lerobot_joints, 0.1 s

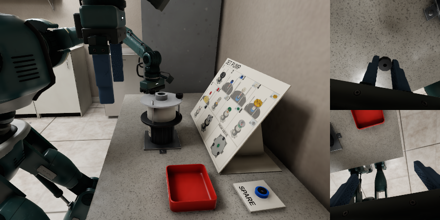R joints 122 59 -95 109 -66 106 -127, 390 -264 304, 0 1 -100, 0 -100 -1, 110. L joints 107 45 -124 102 98 -67 7, 461 233 59, 0 0 -100, -70 -71 0, 25. Torso joints 331. Base. Camera 458 -615 404, 6 92 -40, 100 -7 0
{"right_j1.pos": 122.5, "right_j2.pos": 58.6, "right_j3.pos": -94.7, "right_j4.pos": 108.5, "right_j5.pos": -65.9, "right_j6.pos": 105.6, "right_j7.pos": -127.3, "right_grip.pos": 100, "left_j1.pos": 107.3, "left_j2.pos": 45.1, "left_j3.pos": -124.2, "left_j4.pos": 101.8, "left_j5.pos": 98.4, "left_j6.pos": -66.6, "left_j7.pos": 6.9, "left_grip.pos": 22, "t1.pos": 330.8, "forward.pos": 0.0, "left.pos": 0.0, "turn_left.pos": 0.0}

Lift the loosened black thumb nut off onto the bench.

{"right_j1.pos": 122.8, "right_j2.pos": 58.3, "right_j3.pos": -94.5, "right_j4.pos": 108.2, "right_j5.pos": -65.6, "right_j6.pos": 106.0, "right_j7.pos": -127.3, "right_grip.pos": 100, "left_j1.pos": 103.4, "left_j2.pos": 44.3, "left_j3.pos": -125.1, "left_j4.pos": 100.9, "left_j5.pos": 94.9, "left_j6.pos": -63.2, "left_j7.pos": 1.6, "left_grip.pos": 0, "t1.pos": 327.7, "forward.pos": 0.0, "left.pos": -0.1, "turn_left.pos": 0.0}
